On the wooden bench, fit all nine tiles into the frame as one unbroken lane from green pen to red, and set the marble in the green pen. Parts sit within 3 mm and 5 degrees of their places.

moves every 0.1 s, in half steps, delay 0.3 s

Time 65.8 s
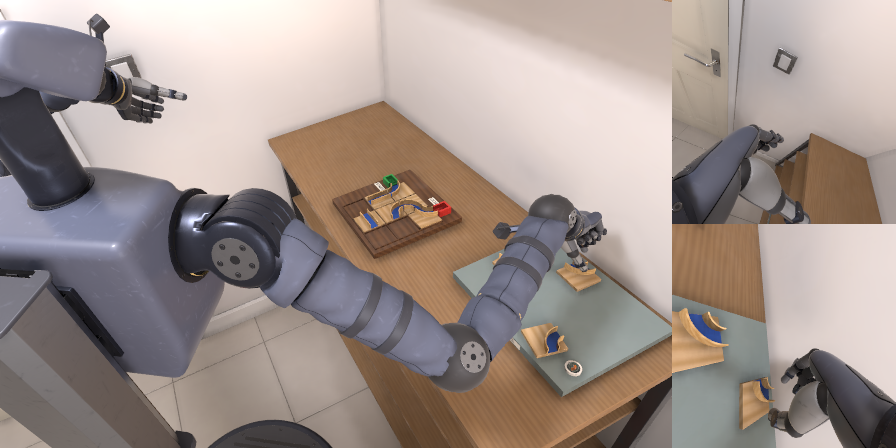C542 R605687411544588481540500592021t515522624i515572626m506543574r490540566l479539559e525652338 L397604475566556550574467441096t515512623i521394624m504394625r487393622l472396602e312595450

R500508500t500504500i500493499
Rt500504500i500493499
Rt500502500i500495499
R500502500t501508498i502491497m500500499r500500499l500500499
Rt501514496i502486495m500500497r500500497l500500497
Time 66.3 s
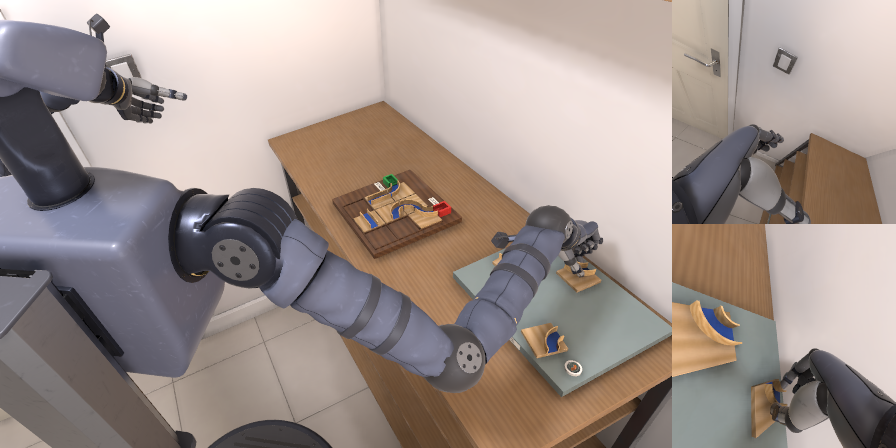C542 R605692412544588481540500592011t515527625i515562626m506543574r490540566l479539559e524653339 L397604475566556550574467441096t515512623i521394624m504394625r487393622l472396602e312595450

Rt501515495i502486495
Rt501515496i502485496m500500497r500500497l501500497
Rm500500497r500500497l501501498
Rm500500497l501501498
R500498500i503485495m500500497r500500497l500500498
R498482499
